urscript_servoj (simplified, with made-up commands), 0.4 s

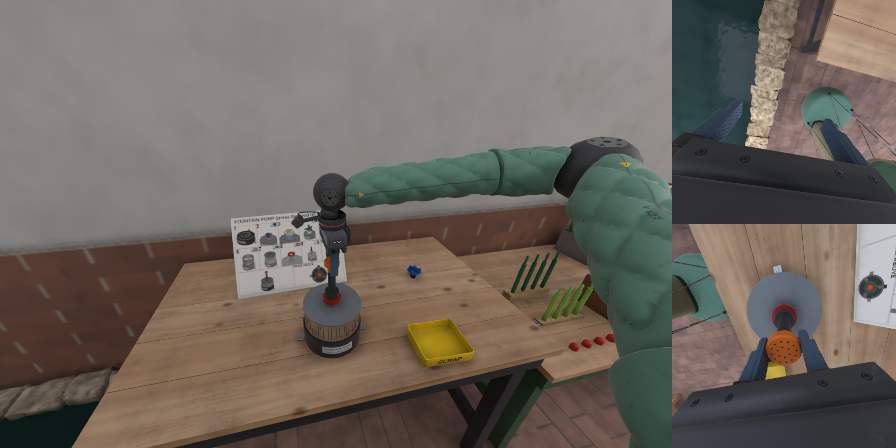R joints 111 43 -107 118 -78 81 -19, 663 -120 258, -1 0 -100, 100 2 0, 41. L joints 114 106 -88 134 103 -113 30, 387 578 342, 0 0 -100, 0 -100 0, 110. Torso joints 630. Base. Camera 148 -16 641, 88 -19 -44, -21 -98 0
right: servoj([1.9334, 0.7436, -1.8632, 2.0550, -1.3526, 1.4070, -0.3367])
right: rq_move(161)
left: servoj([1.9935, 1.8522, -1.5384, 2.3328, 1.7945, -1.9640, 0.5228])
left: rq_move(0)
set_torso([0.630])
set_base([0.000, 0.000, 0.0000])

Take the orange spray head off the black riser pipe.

right: servoj([1.9593, 0.7428, -1.8380, 2.0504, -1.3154, 1.4398, -0.3303])
right: rq_move(252)
left: servoj([1.9940, 1.8542, -1.5378, 2.3338, 1.7947, -1.9644, 0.5219])
set_base([0.000, 0.000, 0.0003])
